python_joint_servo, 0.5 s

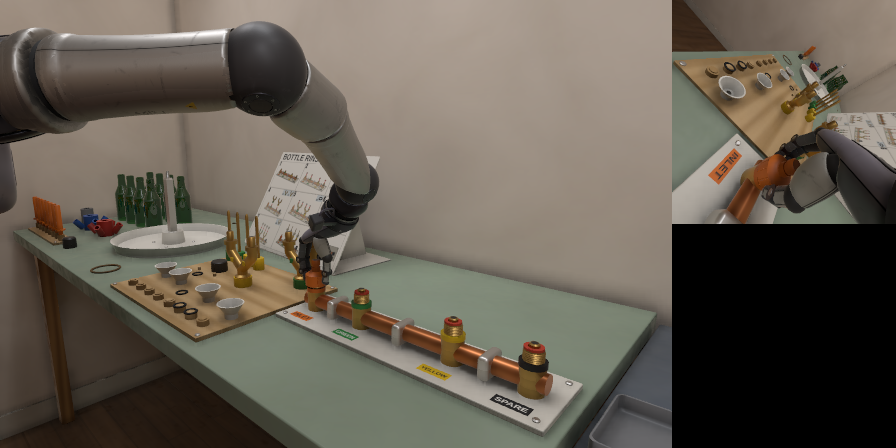R joints 106 68 44 85 144 48 95, 471 -293 62, 0 0 -100, 33 94 0, 29, tips 9 17 104, 20 59 105, 6 59 105, -8 36 47. Torso joints 762. Base. Camera -184 -717 318, 85 49 -20, 50 -87 -1
arm.servo_j([1.854, 1.182, 0.766, 1.477, 2.510, 0.838, 1.650])
arm.gripper.move(0.029)
arm.move_thumb(0.009, 0.017, 0.104)
arm.move_index(0.020, 0.059, 0.105)
arm.move_middle(0.006, 0.059, 0.105)
arm.move_ring(-0.008, 0.036, 0.047)
torso.move(0.762)
base.move(0.000, 0.000, 0.000)

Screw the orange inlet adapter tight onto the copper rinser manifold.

arm.servo_j([2.077, 1.295, 0.544, 1.720, 2.172, 0.465, 2.334])
arm.gripper.move(0.014)
arm.move_thumb(0.019, 0.046, 0.094)
arm.move_index(0.019, 0.046, 0.102)
arm.move_middle(0.005, 0.045, 0.100)
arm.move_ring(-0.008, 0.035, 0.047)
torso.move(0.761)
